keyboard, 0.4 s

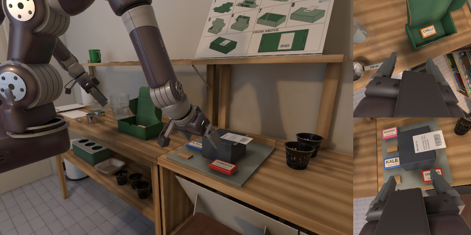R 72 232 579, 43 73 52, 76 1 -65, 94. L -357 176 955, 53 83 17, 31 0 -95, 80. Base. Camera 1134, -1 27 96, 100 3 0

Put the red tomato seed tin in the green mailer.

R> d34 f5 s46 i2 l1 L> s1
